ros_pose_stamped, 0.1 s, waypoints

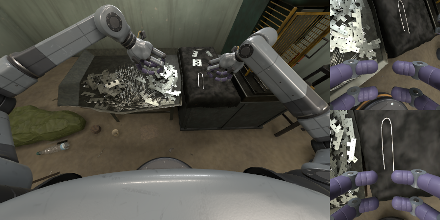R 659 -309 198, 38 26 -89, -20 -91 -35, 19, tips 22 -19 156, 22 19 156, -22 19 156, -22 -19 156. L 611 20 280, 18 -54 -82, -39 -80 45, 19, tips 22 19 156, 22 -19 156, -22 -19 156, -22 19 156. Camera 121 -2 636, 56 -2 -83, -3 -100 0
right_pose: {position: {x: 0.6593, y: -0.3090, z: 0.1980}, orientation: {x: -0.963, y: 0.133, z: -0.175, w: 0.159}}
right_gripper: {position: 0.0186}
right_thumb: {thumb_x: 0.0221, thumb_y: -0.0189, thumb_z: 0.1556}
right_index: {index_x: 0.0221, index_y: 0.0189, index_z: 0.1559}
right_middle: {middle_x: -0.0221, middle_y: 0.0193, middle_z: 0.1556}
right_ring: {ring_x: -0.0221, ring_y: -0.0189, ring_z: 0.1558}
left_pose: {position: {x: 0.6113, y: 0.0195, z: 0.2803}, orientation: {x: 0.939, y: -0.169, z: 0.143, w: 0.263}}
left_gripper: {position: 0.0194}
left_thumb: {thumb_x: 0.0221, thumb_y: 0.0192, thumb_z: 0.1557}
left_index: {index_x: 0.0221, index_y: -0.0194, index_z: 0.1558}
left_middle: {middle_x: -0.0221, middle_y: -0.0195, middle_z: 0.1560}
left_ring: {ring_x: -0.0221, ring_y: 0.0193, ring_z: 0.1559}

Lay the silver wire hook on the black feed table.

right_pose: {position: {x: 0.6393, y: -0.3103, z: 0.2080}, orientation: {x: -0.953, y: 0.140, z: -0.214, w: 0.165}}
right_gripper: {position: 0.0180}
right_thumb: {thumb_x: 0.0221, thumb_y: -0.0188, thumb_z: 0.1556}
right_index: {index_x: 0.0221, index_y: 0.0190, index_z: 0.1559}
right_middle: {middle_x: -0.0221, middle_y: 0.0185, middle_z: 0.1556}
right_ring: {ring_x: -0.0221, ring_y: -0.0190, ring_z: 0.1557}
left_pose: {position: {x: 0.6113, y: 0.0195, z: 0.2803}, orientation: {x: 0.939, y: -0.168, z: 0.143, w: 0.263}}
left_gripper: {position: 0.0183}
left_thumb: {thumb_x: 0.0221, thumb_y: 0.0188, thumb_z: 0.1551}
left_index: {index_x: 0.0221, index_y: -0.0196, index_z: 0.1557}
left_middle: {middle_x: -0.0221, middle_y: -0.0191, middle_z: 0.1552}
left_ring: {ring_x: -0.0221, ring_y: 0.0196, ring_z: 0.1560}
